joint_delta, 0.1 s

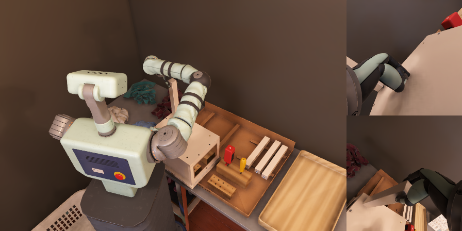R joints 99 35 -81 89 109 -125 146, 522 -73 483, 0 -10 -100, 84 -54 6, 27, tips 9 19 104, 17 58 105, 2 59 105. L joints 33 5 -67 97 4 -70 75, 376 -156 244, 35 -24 -91, -75 51 -42, 0, tips 18 -37 67, 14 -41 105, 5 -37 62. Torso joints 419. Base. Camera -583 -504 1373, 67 27 -69, 29 -95 -9

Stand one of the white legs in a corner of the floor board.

R580419374355684449687485t506538483i500475490m501486495 L500500495484500510501500t500500500i502512495m499500500 B500500500
